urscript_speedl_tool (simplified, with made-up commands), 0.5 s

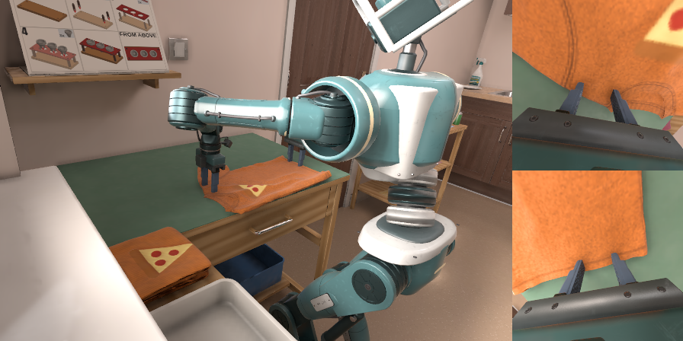R 198 498 1294, 0 100 0, -64 0 77, 50. L -124 499 1014, -1 100 -1, 63 0 -77, 50. Base. Camera 516, 3 39 92, 100 -7 0

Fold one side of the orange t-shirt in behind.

right: speedl(in_tool([0.000, 0.000, 0.011, 0.00, 0.00, 0.00]), a=5)
right: rq_move(140)
left: speedl(in_tool([0.000, 0.000, 0.011, 0.00, 0.00, 0.00]), a=5)
left: rq_move(138)
set_base([0.000, 0.000, 0.000])
